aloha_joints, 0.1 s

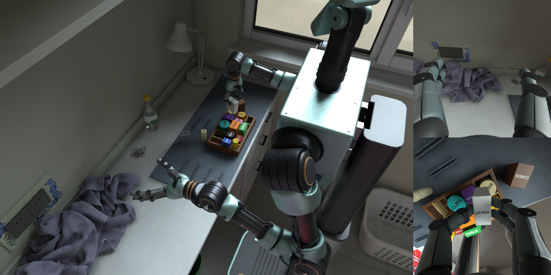R joints 7 33 94 33 -101 115, 450 -421 158, 0 -1 -100, -39 -92 1, 23, tips 0 -20 145, 12 20 146, -12 20 146. L joints -29 6 138 -3 -30 98, 482 246 354, 98 0 -19, 0 -100 0, 126, tips 0 75 145, 12 -74 147, -12 -74 147. Torso joints 850. Base. Camera 48 699 1210, 29 -60 -74, -90 -43 -1
[-0.501, 0.097, 2.405, -0.053, -0.527, 1.712, 1.00, 0.000, 0.075, 0.145, 0.012, -0.074, 0.147, -0.012, -0.074, 0.147, 0.126, 0.581, 1.649, 0.573, -1.759, 2.016, 0.18, 0.000, -0.020, 0.145, 0.012, 0.020, 0.146, -0.012, 0.020, 0.146, 0.850, 0.000, 0.000, 0.000]

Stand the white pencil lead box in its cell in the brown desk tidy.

[-0.501, 0.099, 2.405, -0.053, -0.526, 1.713, 1.00, 0.000, 0.075, 0.145, 0.012, -0.074, 0.147, -0.012, -0.074, 0.147, 0.139, 0.428, 1.720, 0.429, -1.843, 1.918, 0.06, 0.000, -0.010, 0.141, 0.012, 0.011, 0.144, -0.012, 0.011, 0.144, 0.850, 0.000, 0.000, 0.000]
